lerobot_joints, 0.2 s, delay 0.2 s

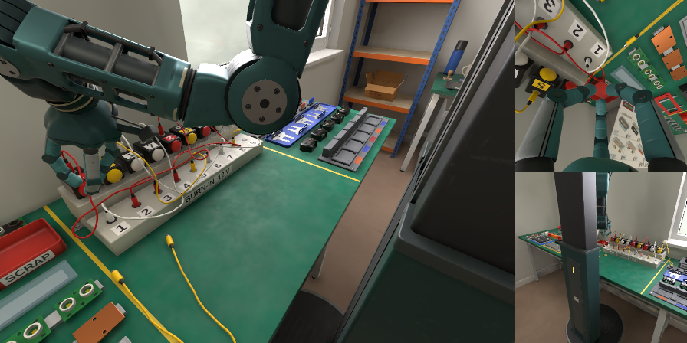R joints -44 7 104 -37 -110 -70, 393 214 181, 22 21 -95, -28 95 15, 18, tips 0 -18 152, 15 9 152, -15 9 152. Torso joints 830. Base. Camera -44 304 442, 48 -66 -58, -80 -59 2
{"j1.pos": -43.7, "j2.pos": 7.3, "j3.pos": 103.7, "j4.pos": -36.9, "j5.pos": -110.3, "j6.pos": -69.5, "grip.pos": 12, "thumb_x.pos": 0.0, "thumb_y.pos": -17.9, "thumb_z.pos": 152.2, "index_x.pos": 14.9, "index_y.pos": 8.6, "index_z.pos": 152.3, "middle_x.pos": -14.9, "middle_y.pos": 8.6, "middle_z.pos": 152.1, "t1.pos": 829.7, "forward.pos": 0.0, "left.pos": 0.0, "turn_left.pos": 0.0}

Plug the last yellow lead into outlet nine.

{"j1.pos": -48.2, "j2.pos": 3.0, "j3.pos": 104.3, "j4.pos": -29.7, "j5.pos": -110.6, "j6.pos": -52.4, "grip.pos": 13, "thumb_x.pos": 0.0, "thumb_y.pos": -18.1, "thumb_z.pos": 152.3, "index_x.pos": 15.2, "index_y.pos": 8.9, "index_z.pos": 152.5, "middle_x.pos": -15.3, "middle_y.pos": 8.9, "middle_z.pos": 152.3, "t1.pos": 829.7, "forward.pos": -0.1, "left.pos": 0.0, "turn_left.pos": 0.0}
